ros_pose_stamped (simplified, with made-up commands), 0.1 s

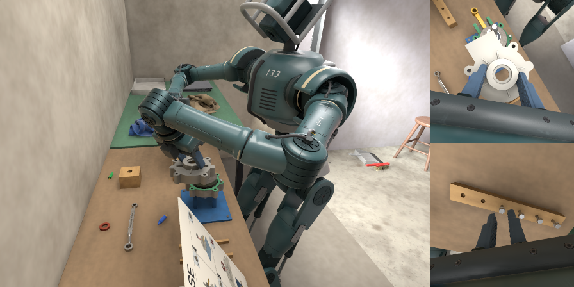R 379 -190 77, -1 0 -100, 30 -95 0, 20. L 421 170 233, -43 -30 -85, -57 82 0, 52. Base. Camera 606 782 598, -34 -83 -44, -93 37 2
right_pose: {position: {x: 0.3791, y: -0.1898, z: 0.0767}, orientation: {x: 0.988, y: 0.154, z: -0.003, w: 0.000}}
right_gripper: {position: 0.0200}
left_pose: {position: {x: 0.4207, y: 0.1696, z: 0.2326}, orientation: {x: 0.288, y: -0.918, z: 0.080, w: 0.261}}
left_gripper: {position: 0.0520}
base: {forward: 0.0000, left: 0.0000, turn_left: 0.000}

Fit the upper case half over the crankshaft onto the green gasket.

right_pose: {position: {x: 0.3789, y: -0.1899, z: 0.0767}, orientation: {x: 0.988, y: 0.154, z: -0.003, w: 0.000}}
left_pose: {position: {x: 0.4197, y: 0.1676, z: 0.2336}, orientation: {x: 0.288, y: -0.917, z: 0.079, w: 0.263}}
left_gripper: {position: 0.0421}
base: {forward: 0.0001, left: 0.0000, turn_left: 0.000}
